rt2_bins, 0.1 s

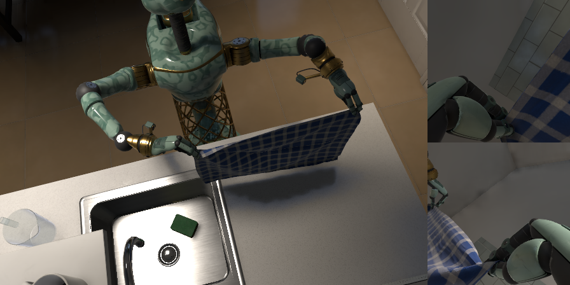R 470 -32 1280, 38 73 -57, 21 53 82, 0, tips 9 38 104, 18 38 104, 2 43 108. L 463 414 1284, 58 34 -74, -75 -11 -65, 0, tips 12 -33 105, 18 -41 105, 4 -39 106. Camera 874 36 2182, -42 -1 -91, 21 97 -11

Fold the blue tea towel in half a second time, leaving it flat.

0 128 128 127 128 128 128 255 128 128 128 128 128 128 128 128 128 128 128 128 128 128 128 255 128 128 128 128 128 128 128 128 128
